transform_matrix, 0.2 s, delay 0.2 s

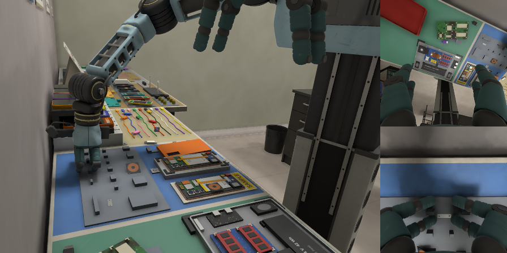R 462 -423 -2, 6 -3 -100, -34 -94 0, 23, tips 19 -20 109, 19 20 109, -19 20 109, -19 -20 109. L 449 22 350, 0 0 -100, 0 -100 0, 112, tips 19 66 131, 19 -66 131, -19 -66 131, -19 66 131. Base. Camera 726 201 356, -68 -66 -32, -71 70 7
right matrix: 0.937 -0.343 0.064 0.462 -0.342 -0.939 -0.025 -0.423 0.068 0.002 -0.998 -0.002; gripper: 0.023; thumb: 0.019 -0.020 0.109; index: 0.019 0.020 0.109; middle: -0.019 0.020 0.109; ring: -0.019 -0.020 0.109
left matrix: 1.000 0.000 0.000 0.449 0.000 -1.000 0.002 0.022 0.000 -0.002 -1.000 0.350; gripper: 0.112; thumb: 0.019 0.066 0.131; index: 0.019 -0.066 0.131; middle: -0.019 -0.066 0.131; ring: -0.019 0.066 0.131
base: 0.000 0.000 0.000

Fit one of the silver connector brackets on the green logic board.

right matrix: 0.937 -0.343 0.063 0.462 -0.342 -0.939 -0.026 -0.423 0.068 0.003 -0.998 -0.003; gripper: 0.012; thumb: 0.019 -0.014 0.109; index: 0.019 0.015 0.109; middle: -0.019 0.015 0.109; ring: -0.019 -0.014 0.109
